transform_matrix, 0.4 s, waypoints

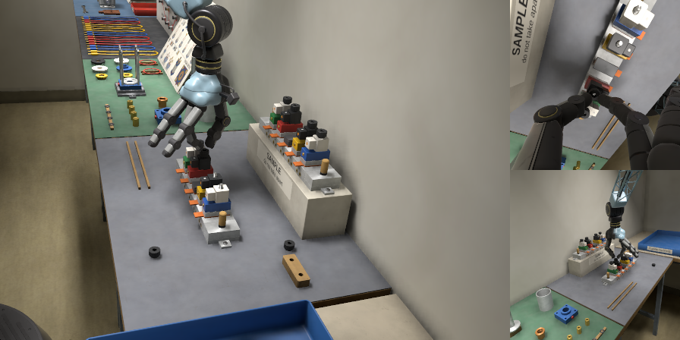R 628 -298 139, -2 -1 -100, -100 1 2, 9, tips 0 -17 176, 30 125 157, 0 15 178, -30 124 157. Camera -73 -1199 681, 62 63 -47, 74 -66 9
matrix: -0.009 -1.000 -0.016 0.628 -1.000 0.009 -0.011 -0.298 0.011 0.016 -1.000 0.139; gripper: 0.009; thumb: 0.000 -0.017 0.176; index: 0.030 0.125 0.157; middle: 0.000 0.015 0.178; ring: -0.030 0.124 0.157

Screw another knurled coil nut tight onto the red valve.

matrix: 0.737 -0.676 -0.007 0.629 -0.676 -0.737 -0.032 -0.299 0.016 0.028 -0.999 0.139; gripper: 0.008; thumb: 0.000 -0.018 0.176; middle: 0.000 0.014 0.178
